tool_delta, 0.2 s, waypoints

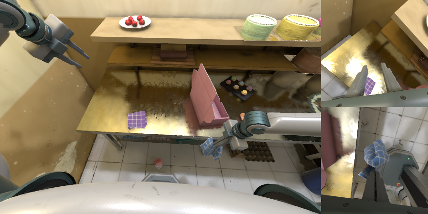R 308 645 209, -18 98 0, 0 0 -100, 2. L -335 292 451, 2 84 54, 64 -43 64, 40. Base. Head 3 54. Camera 762, 0 81 58, 100 0 0

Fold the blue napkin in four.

R536496490500501500498 L500500501500500500500 B500500500
